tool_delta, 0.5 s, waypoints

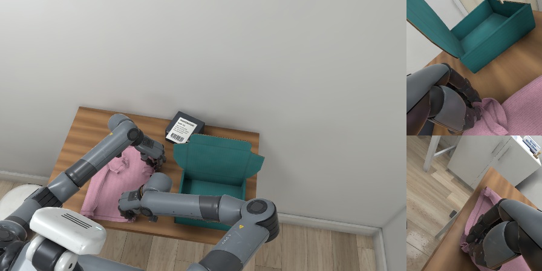R -142 1297 592, 8 100 0, -99 8 12, 0, tips 16 45 120, 24 57 124, 6 56 123, -13 53 121. L -89 1283 791, 1 100 0, -99 1 12, 0, tips 17 -45 120, 25 -59 125, 6 -56 124, -13 -54 121. Base. Camera 1323, 6 81 59, 100 -8 0

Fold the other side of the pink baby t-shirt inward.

R501502497503501500500t504519491i499487495m500493498r500500500 L499502495502500500500t500498500i499507498m500502500r500500500 B500500500
